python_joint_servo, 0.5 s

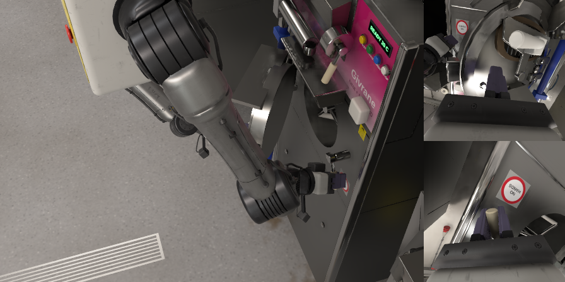R joints 21 22 -83 56 -62 -52 92, 464 -197 854, 92 -4 -38, -22 76 -61, 17. L joints -12 12 -50 72 -111 -37 124, 289 40 883, 92 -26 -29, 27 96 0, 0. Torso joints 653. Base. Camera -103 -840 2049, 20 59 -78, 93 -36 -3
right.servo_j([0.367, 0.379, -1.447, 0.974, -1.082, -0.901, 1.606])
right.gripper.move(0.017)
left.servo_j([-0.218, 0.201, -0.877, 1.264, -1.931, -0.653, 2.172])
left.gripper.move(0.000)
torso.move(0.653)
base.move(0.000, 0.000, 0.000)

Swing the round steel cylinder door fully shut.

right.servo_j([0.358, 0.408, -1.431, 1.072, -0.962, -1.024, 1.179])
right.gripper.move(0.000)
left.servo_j([-0.183, 0.142, -0.871, 1.225, -1.914, -0.637, 2.134])
